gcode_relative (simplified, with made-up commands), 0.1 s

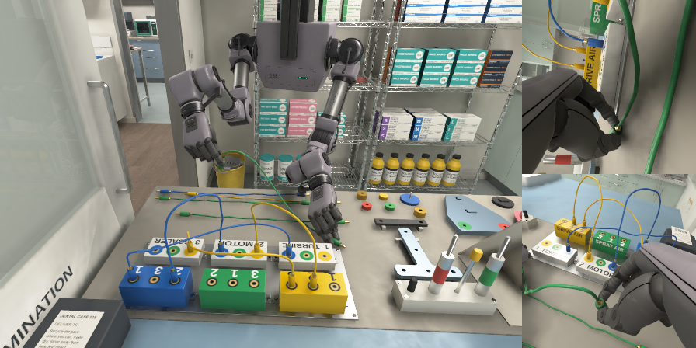R 653 -25 174, -18 38 -91, 94 34 -4, 1, tips 13 35 124, 21 57 125, 5 45 63, -12 43 56, -28 40 51. L 663 302 15, 31 63 -71, -95 21 -23, 0, tips 13 -36 124, 21 -57 125, 5 -43 67, -12 -41 59, -27 -38 54. Base. Camera 1295 336 537, -82 -31 -48, -35 94 1

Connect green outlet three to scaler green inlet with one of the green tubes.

T1 G91 G1 X1.0 Y-1.4 Z1.6 A0.0 B0.0 C-0.5 S0.1
T1 M100 (index) 0.0 1.1 0.6
T2 G91 G1 X-0.5 Y-1.6 Z9.0 A-3.3 B1.2 C0.0 S0.3
T2 M100 (thumb) -0.4 2.7 0.9
T2 M100 (index) 0.0 -2.0 1.0
T2 M100 (ring) -0.1 -1.0 -1.7
